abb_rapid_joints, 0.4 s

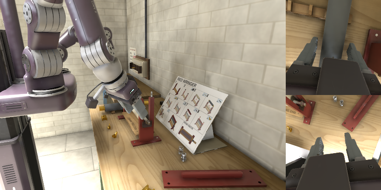R joints 57 26 -2 132 -118 -39 41, 335 -389 277, 49 26 -83, 45 -89 -2, 52. L joints 19 51 28 104 -16 -33 -2, 458 286 50, 49 0 -87, 0 -100 0, 72. Torso joints 800. Base. Camera 184 -898 499, 31 90 -30, 95 -32 -1
T_ROB_R: MoveAbsJ [57.5,25.8,-2.0,132.5,-117.9,-38.7,41.3], vmax, fine, tool0;
T_ROB_R: g_MoveTo 52.2;
T_ROB_L: MoveAbsJ [18.5,51.3,28.1,104.3,-16.3,-32.6,-2.2], vmax, fine, tool0;
T_ROB_L: g_MoveTo 71.6;
Set_torso [800.3];
Set_base [0.0,0.0,0.0];

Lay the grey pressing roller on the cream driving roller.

T_ROB_L: MoveAbsJ [18.3,53.1,28.1,102.5,-16.0,-32.8,-2.3], vmax, fine, tool0;
